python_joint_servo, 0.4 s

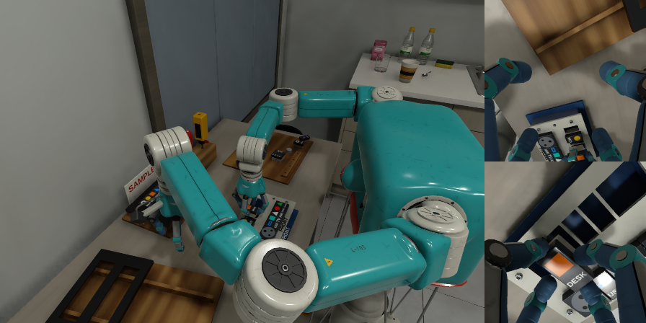R joints 89 17 -72 86 -94 91 97, 414 35 104, 1 -2 -100, -98 20 -1, 41, tips 0 -27 123, 19 0 121, 0 27 123, -20 0 121. L joints 90 59 -63 84 -81 103 61, 518 275 246, 0 0 -100, 96 26 0, 76, tips 0 45 123, 44 0 123, 0 -45 123, -44 0 123. Torso joints 399. Base. Camera 291 684 757, 18 -79 -59, -98 -22 0
right.servo_j([1.558, 0.295, -1.263, 1.496, -1.637, 1.589, 1.700])
right.gripper.move(0.041)
right.move_thumb(0.000, -0.027, 0.123)
right.move_index(0.019, 0.000, 0.121)
right.move_middle(0.000, 0.027, 0.123)
right.move_ring(-0.020, 0.000, 0.121)
left.servo_j([1.566, 1.037, -1.105, 1.471, -1.419, 1.794, 1.063])
left.gripper.move(0.076)
left.move_thumb(0.000, 0.045, 0.123)
left.move_index(0.044, 0.000, 0.123)
left.move_middle(0.000, -0.045, 0.123)
left.move_ring(-0.044, 0.000, 0.123)
torso.move(0.399)
base.move(0.000, 0.000, 0.000)

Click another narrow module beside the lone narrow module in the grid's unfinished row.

right.servo_j([1.550, 0.295, -1.270, 1.498, -1.646, 1.580, 1.700])
right.gripper.move(0.026)
right.move_thumb(0.000, -0.021, 0.122)
right.move_index(0.018, 0.000, 0.121)
right.move_middle(0.000, 0.019, 0.121)
right.move_ring(-0.019, 0.000, 0.121)
left.move_thumb(0.000, 0.044, 0.123)
left.move_ring(-0.045, 0.000, 0.123)
